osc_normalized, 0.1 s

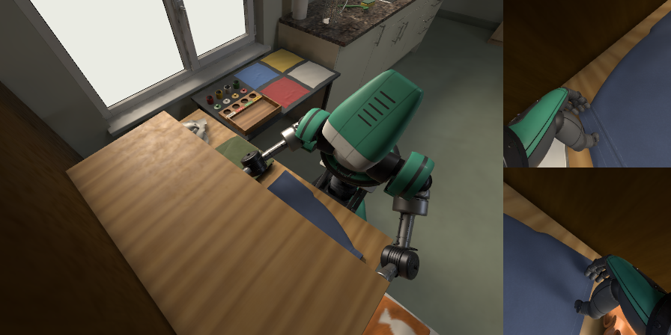R 786 -239 27, -2 2 -100, 100 -4 -2, 51, tips 15 14 124, 21 80 125, 4 80 125, -12 81 122, -27 83 109. L 733 179 32, -1 -1 -100, -100 4 1, 52, tips 14 -14 124, 21 -80 125, 4 -81 125, -12 -81 122, -27 -83 109. Base. Camera 813 94 949, -41 -41 -81, -65 76 -6

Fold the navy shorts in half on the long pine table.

[0.073, -0.004, 0.001, -0.004, -0.004, 0.001, -0.08, 0.000, 0.000, 0.000, 0.000, 0.000, 0.000, 0.000, 0.000, 0.000, 0.000, 0.000, 0.000, 0.000, 0.000, 0.000, 0.017, 0.005, 0.001, 0.000, 0.000, 0.000, -0.09, 0.000, 0.000, 0.000, 0.000, 0.000, 0.000, 0.000, 0.000, 0.000, 0.000, 0.000, 0.000, 0.000, 0.000, 0.000, 0.000, 0.000, 0.000]
